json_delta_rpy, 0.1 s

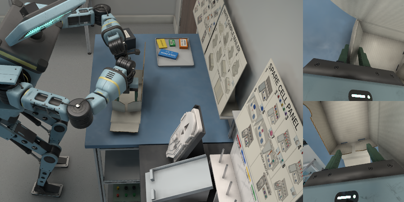R 551 -99 88, 1 1 -100, 100 3 1, 77. L 554 111 44, 34 -1 -94, 0 -100 1, 29. Base. Camera 680 -1309 1318, -1 70 -72, 100 4 3

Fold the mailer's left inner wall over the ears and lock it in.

{"left": {"position": {"x": 1.2, "y": 0.8, "z": -1.1}, "rotation": {"roll": 0.2, "pitch": -1.2, "yaw": 0.3}, "grip": 0.07}}
